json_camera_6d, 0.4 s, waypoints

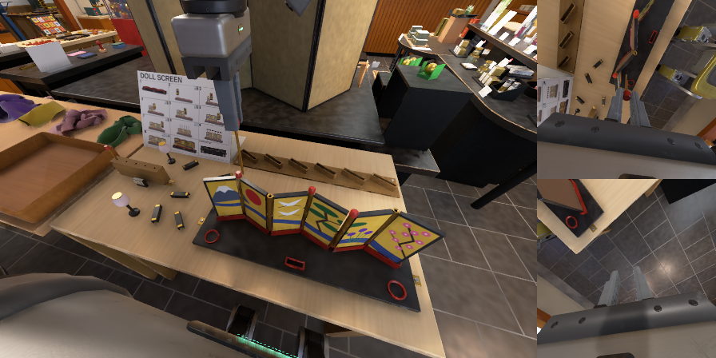R 510 59 274, 0 67 74, 65 -56 51, 24. L -54 -93 275, 0 67 74, -13 74 -66, 13. Base. Head 16 48. Camera 505, 0 -67 -74
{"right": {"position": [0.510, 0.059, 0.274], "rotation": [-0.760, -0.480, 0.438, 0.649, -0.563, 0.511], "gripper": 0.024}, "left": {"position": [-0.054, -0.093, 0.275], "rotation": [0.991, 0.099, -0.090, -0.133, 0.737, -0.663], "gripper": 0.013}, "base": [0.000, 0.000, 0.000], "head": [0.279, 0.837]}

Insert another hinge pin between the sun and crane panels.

{"right": {"position": [0.510, 0.059, 0.274], "rotation": [-0.760, -0.480, 0.437, 0.649, -0.563, 0.511], "gripper": 0.025}, "left": {"position": [-0.005, -0.068, 0.267], "rotation": [0.991, 0.096, -0.097, -0.136, 0.735, -0.665], "gripper": 0.000}, "base": [0.000, 0.000, 0.000], "head": [0.278, 0.837]}
